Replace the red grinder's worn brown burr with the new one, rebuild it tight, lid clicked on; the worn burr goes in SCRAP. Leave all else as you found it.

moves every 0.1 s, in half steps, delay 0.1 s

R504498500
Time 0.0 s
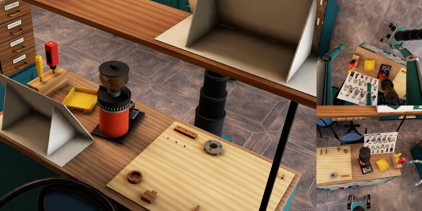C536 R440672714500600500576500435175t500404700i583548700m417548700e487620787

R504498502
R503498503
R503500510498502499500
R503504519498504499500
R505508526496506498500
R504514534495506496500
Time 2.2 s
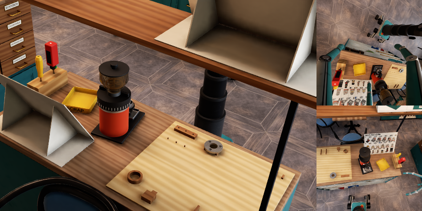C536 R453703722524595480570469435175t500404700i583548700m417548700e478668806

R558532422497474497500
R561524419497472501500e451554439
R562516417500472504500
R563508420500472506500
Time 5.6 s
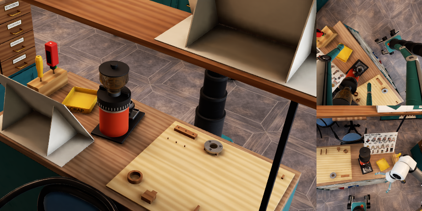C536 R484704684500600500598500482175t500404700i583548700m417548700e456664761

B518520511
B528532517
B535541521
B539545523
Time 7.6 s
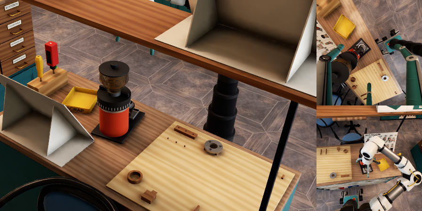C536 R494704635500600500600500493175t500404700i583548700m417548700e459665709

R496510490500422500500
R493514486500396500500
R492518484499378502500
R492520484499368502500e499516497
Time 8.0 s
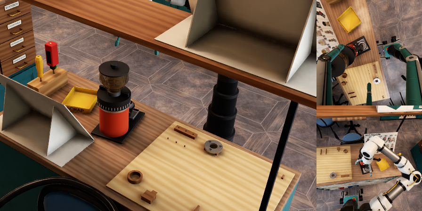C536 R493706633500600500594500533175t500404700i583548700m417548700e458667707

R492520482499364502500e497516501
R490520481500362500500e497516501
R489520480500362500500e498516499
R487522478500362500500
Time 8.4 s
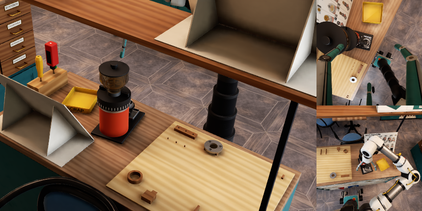C536 R491710631500600500549500587175t500404700i583548700m417548700e458669706

R477524465500368500500
R467524448499378502500
R456524433500404500500e499500471
R447522423499432502500e500490468
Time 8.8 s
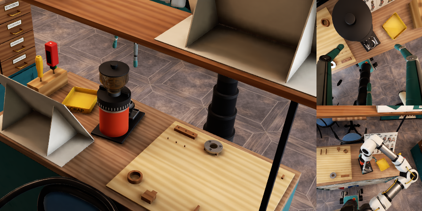C536 R488713626500600500488500599175t500404700i583548700m417548700e457671703

R445518422499462502500
R447514423497480501500
R447514423
R449512423
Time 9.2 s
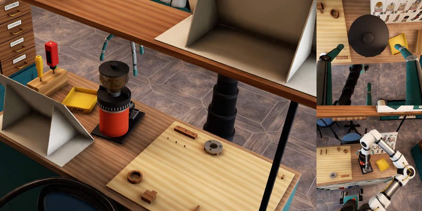C536 R479717614500600500460500592175t500404700i583548700m417548700e458669696

R456510433
R464508445
R477504465
hold
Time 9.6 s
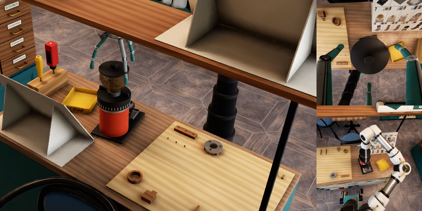C536 R471719602501600500458500591175t500404700i583548700m417548700e458670686

R498498495499500502500
hold
hold
hold
hold
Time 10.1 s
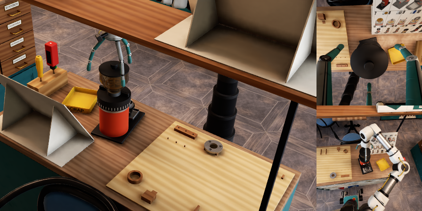C536 R469719601500600500459500591175t500404700i583548700m417548700e459670686

hold
R504504502t500505500i495497500m505497500
R504512502t500511500i491495500m509495500
R504518502t500512500i490494500m510494500
R504520502t500511500i491495500m509495500
Rt500511500i490495500m510495500
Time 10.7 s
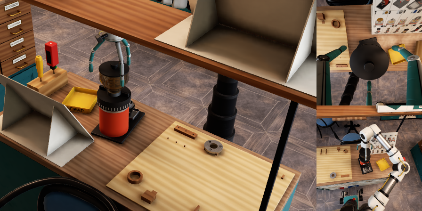C536 R469721601500600500459500591154t500417700i572542700m428542700e458671686

Rt500511500i491495500m509495500
Rt500511500i491494500m509494500
Rt500511500i491494500m509494500
R502498501t500511500i490494500m510494500
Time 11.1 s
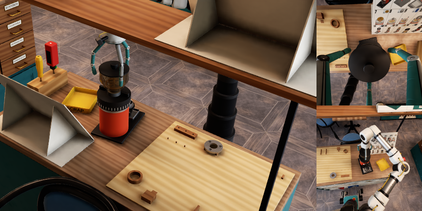C536 R470723601500600500459500591129t500430700i562536700m438536700e458671686

Rt500511500i490495500m510495500
Rt500505500
Rt500521499i475485498m526485498
Rt500538494i453472490m548472490
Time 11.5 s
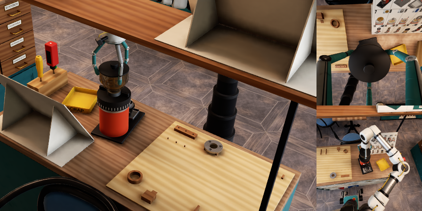C536 R469723601500600500459500591106t500441700i551530700m449530700e458671686

Rt500548491i442466484m558466484
Rt500543493i446467487m553468487
Rt500536495i454470490m547472490
Rt500530497i461474493m540476493
Rt500526498i466476495m535478495
Rt500524499i468478496m532480496
Rt500523498i469479496m531481496
hold
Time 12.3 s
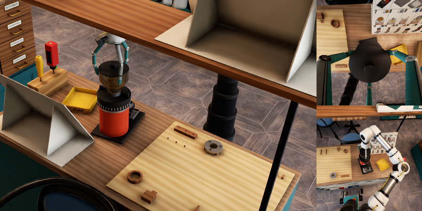C536 R469723601500600500459500591104t500442699i551530700m449530700e458671687

Rt500525498i468479496m533481496
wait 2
R506478496
R509462489500498500500
R522454466500492500500
R535460441500486500500
R550474408499480502500t500523498i469478496m531479496
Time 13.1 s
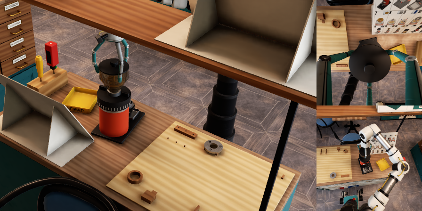C536 R470719599500600500457500590104t500443699i551530700m450530700e459669681

R561486387499476502500
R569500373499472502500
R570514369498472499500
R567544378498472499500t500525498i468479495
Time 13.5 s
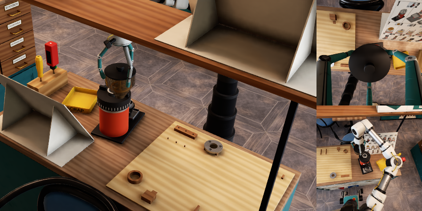C536 R479717581500600500446500584105t500442699i551530700m450530700e465667663

R559572390497476501500
R551598406497478501500
R546614417499480502500
R542622424499482502500
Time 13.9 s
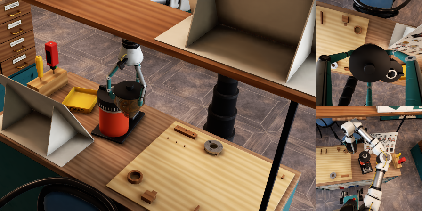C536 R488728564500600500435500576104t500442699i551530700m450530700e472673648

R540624428497484501500
R539618431497486501500
R536608439498486499500
R529586449498488499500
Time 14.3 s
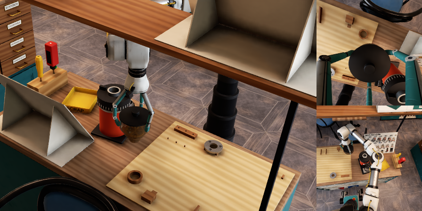C536 R493746554500600500429500571104t500442699i551530700m449530700e477679641

R523564464
R515536478497494501500
R508516490
hold
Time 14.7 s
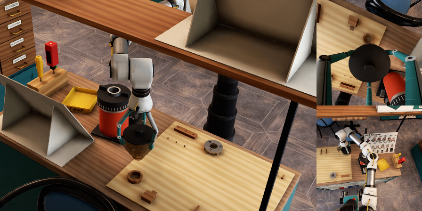C536 R496758546500600500425500567104t500442699i551530700m450530700e483685635

hold
hold
R504496502
hold
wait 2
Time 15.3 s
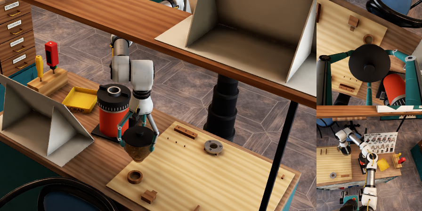C536 R496759546500600499425500566104t500442699i551530700m450530700e483686635

hold
R502498486
R499502470
R497506449
R494508439
R494508435
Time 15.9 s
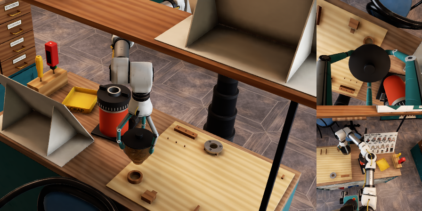C536 R496760541500600500425501566104t500442699i551530700m450530700e488686629

R495508438i469478496m531481496
R496508451
R498508467
hold
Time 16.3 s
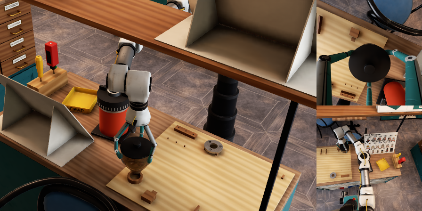C536 R495762532501600500425500566104t500442699i551530700m450530700e499686621

R500502494499500502500
hold
hold
hold
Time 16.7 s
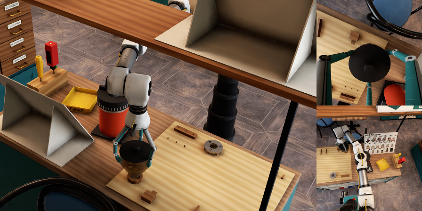C536 R494763530500600500425500566104t500442699i551530700m450530700e500686620

hold
R503498503
R503502503
R504508502
R504510502
R504512502
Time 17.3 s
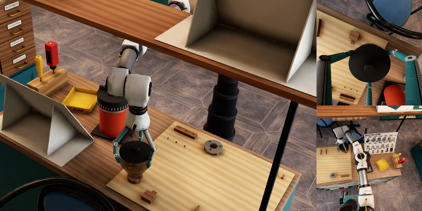C536 R494764530500600500425500566104t500442699i551530700m450530700e500687620

R504512502
R503512503
R504510502m530480496
R504510502
